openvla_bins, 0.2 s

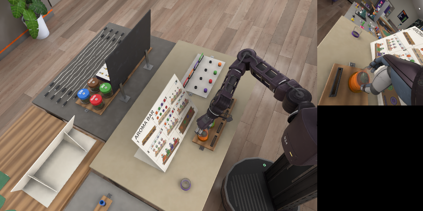R 239 136 1232, 8 55 83, -85 47 -23, 41, tips 12 13 104, 20 67 105, 4 66 105, -9 36 47, -18 35 43. Base. Camera 1201, -8 -54 -83

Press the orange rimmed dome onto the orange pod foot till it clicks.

129 130 131 128 128 128 83 128 128 128 128 128 128 128 128 128 128 128 128 128 128 128 128 128 128
